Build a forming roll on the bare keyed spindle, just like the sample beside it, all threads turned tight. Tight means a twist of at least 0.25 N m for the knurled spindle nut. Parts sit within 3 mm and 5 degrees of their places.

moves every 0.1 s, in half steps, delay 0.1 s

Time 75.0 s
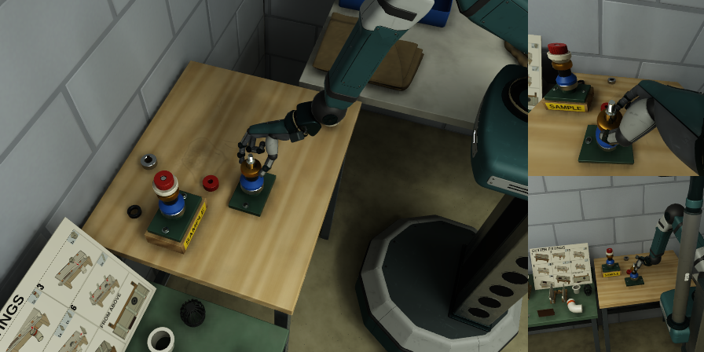C555 R488732417465582455421500562030t515515624i515575625m506545562e566610424

R509492508499502502500t500491500i500511500m500499503
R520488517497506500500t500490500i500511500m500499507
R537484533496510502500t500494500m500499509
R555480550497514503500t500499500i500502500
R573484568496518505500m500500505
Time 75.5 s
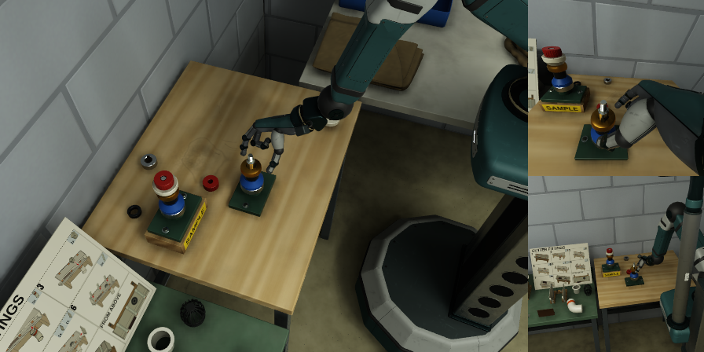C555 R493729422461581456425500566045t515505624i515587625m507543570e570605427

R586492578496522505500
R592504581496524505500
R593512582495528503500
R592518584496528505500m500500501
R592524584496530505500
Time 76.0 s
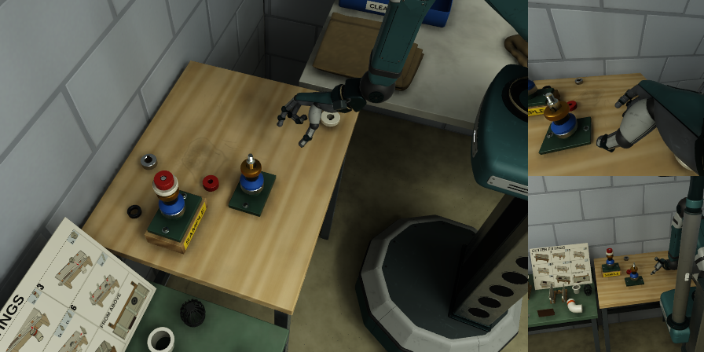C555 R516728443449577463441500581044t515506624i515587625m506543574e574603439

R592530584496532505500
R593534582498532506500
R590538582498534506500
R584542580498534506500
R572544573499530507500
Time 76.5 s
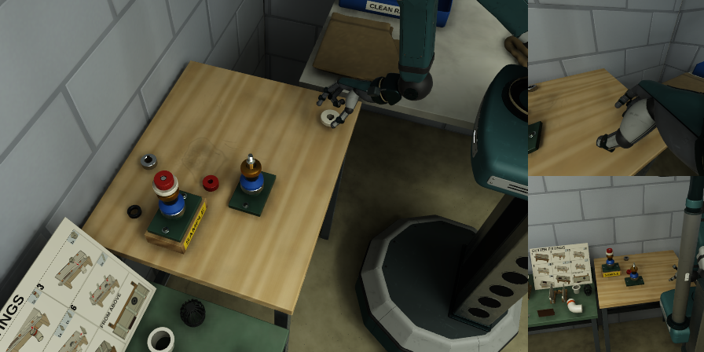C555 R540737465436573477467501595044t515506624i515587625m506543574e573615459

R560542560501526506500
R538532542500518503500
R521522525500510500500
R510512513500506500500
R505506507
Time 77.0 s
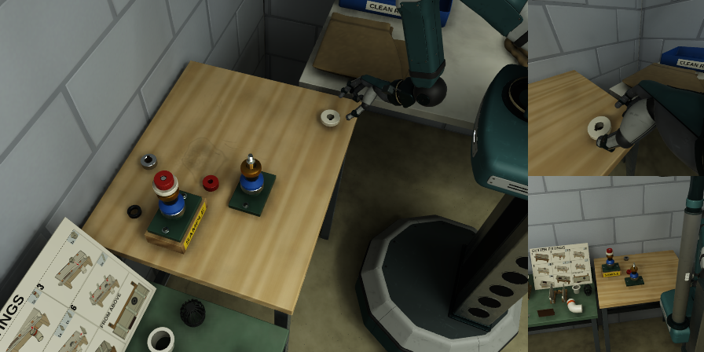C555 R551745477430571488484500599044t515506624i515587625m506543574e574626471

hold
hold
hold
R494504501
R487512500500498500500
R480522496500496500500
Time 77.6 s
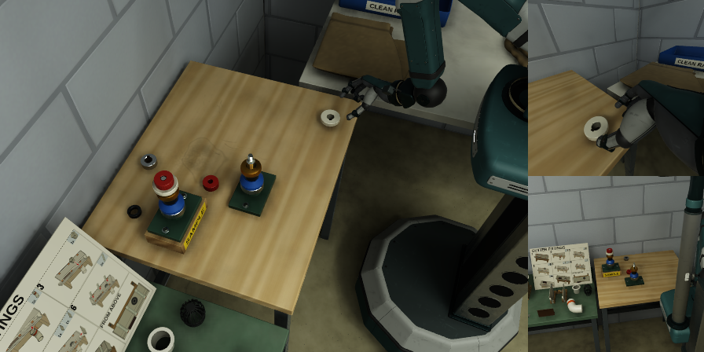C555 R550746477430571489484500599044t515506624i515587625m506543574e573627471

R471530494500494500500
R468532495500492500500
R471530494500494500500
R478522495500496500500
R487512497
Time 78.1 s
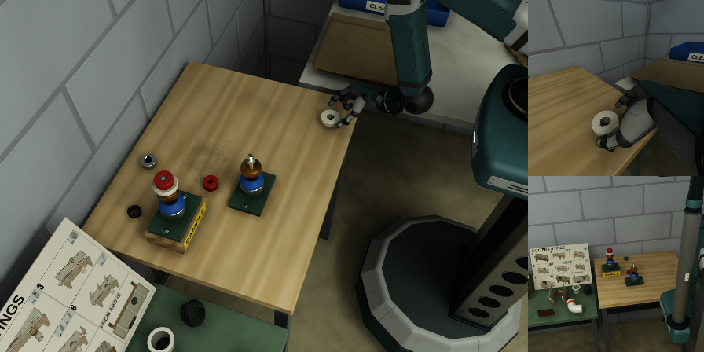C555 R543754476431571485479500598044t515506624i515587625m506543574e569634469

R493506499500498500500
hold
hold
hold
R500500500t500504500i500495500
hold
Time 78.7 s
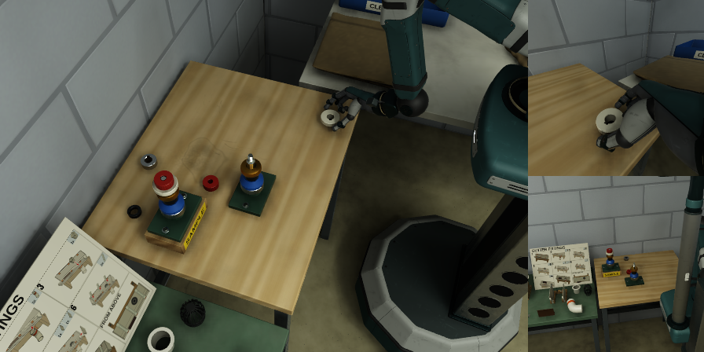C555 R542755475431571484478500598043t515507624i515586625m506543574e568635468

Rt500504500i500495500
Rt500504500i500495500
Rt500504500i500495500
Rt500504500i500495500
Rt500504500i500495500
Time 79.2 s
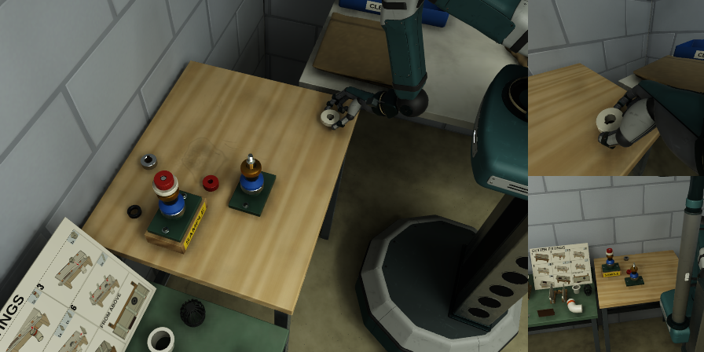C555 R542755475431571484478500598033t515513625i515577625m506543574e568635468

Rt500501500i500498500
Rt501504500i501495500m500500497
hold
R500500500501498496500t500506499i501494499m500500497
R500498500502496491500t500507499m500500497
R497498500506490484500m500500497
R494498501509482474500m500500497
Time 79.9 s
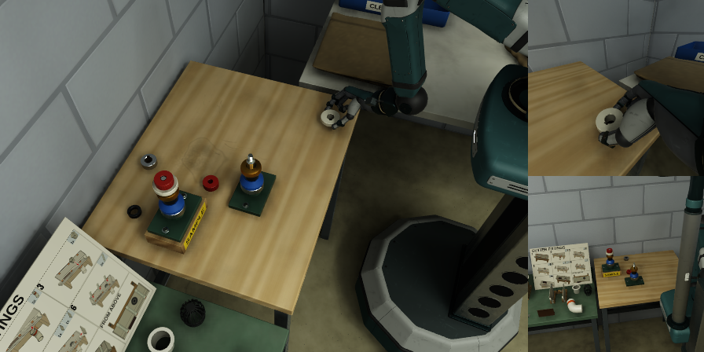C555 R542755475436575483474500597032t515513624i516577625m507543570e569632468

R492494501512472463500
R492494501518462456500m500501498
R490496500523452454500
R490496497527444455500
R490498497529442462500
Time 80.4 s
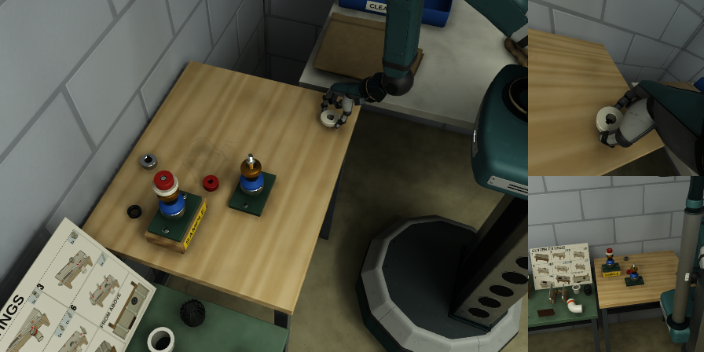C555 R541755475477596483440499580032t516514624i515577625m507544567e573617463

R493498496528444469500
R495500496525454476500
R498500496517468486500
R497500497511480493500
hold
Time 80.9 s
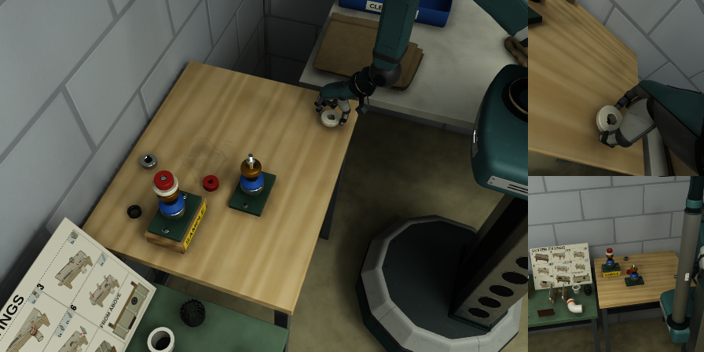C555 R540755475499600499415500553032t516514624i515577625m506544567e574614460

hold
hold
Rt500510499i500490499
R500498500t501516498i501484497m500500499
R498488499t501518498i502482497m500500498
R495476493500498500500t501519498i502482497m500500497
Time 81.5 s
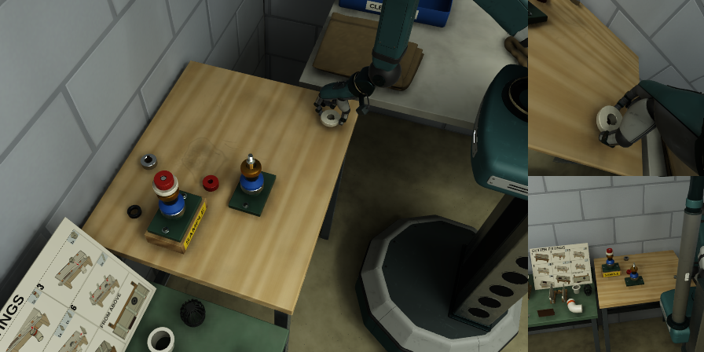C555 R540754475499600499415500552031t515514624i515576625m507544566e574613459

R486456483500494500500
R476436472500490500500
R463424459500486500500t501518497m500501499
R454422449500484500500
R446426440500480500500
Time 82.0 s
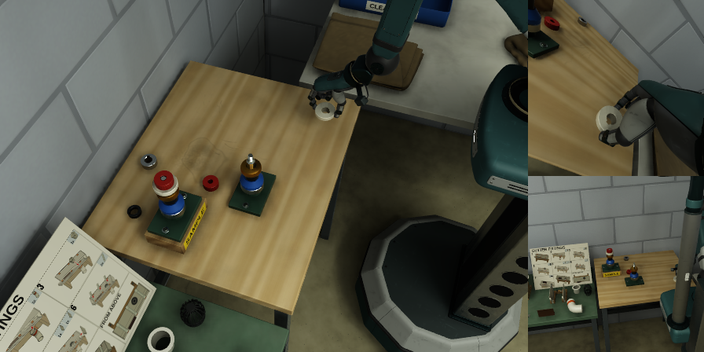C555 R533737466499600499410500543031t515515625i515576625m507545563e581599448

R441432433500480500500
R435438428498478499500
R433444424498478499500
R431450423500480500500
R430452421499480502500
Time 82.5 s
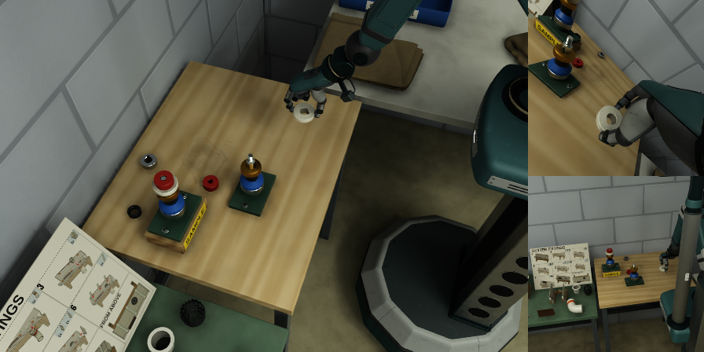C555 R516721448500600499403500524031t515515624i515576625m507545563e586591435

R430458419499480502500
R429464416500480500500
R427474416500480500500
R428482417499482502500
R436494424499486502500
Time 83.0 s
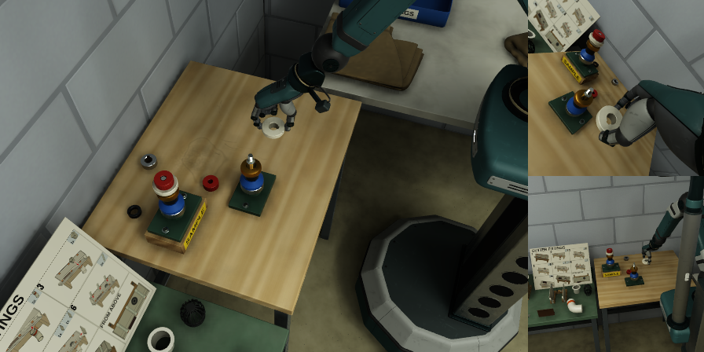C555 R496712427500600500400500506031t515515624i515576625m506545563e583593426

R447504435499488502500
R463508457499492502500
R478508474500496500500
R490504487
R496502492499498502500
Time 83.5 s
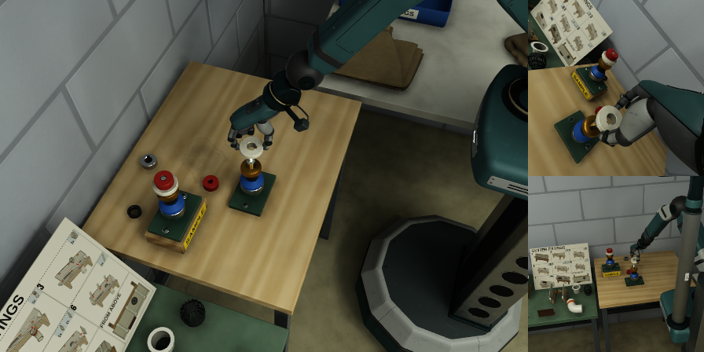C555 R487714416501600499400501500031t515515624i515576625m506545563e577598422

hold
hold
hold
R500504500500500500500
R498508499
R497516497
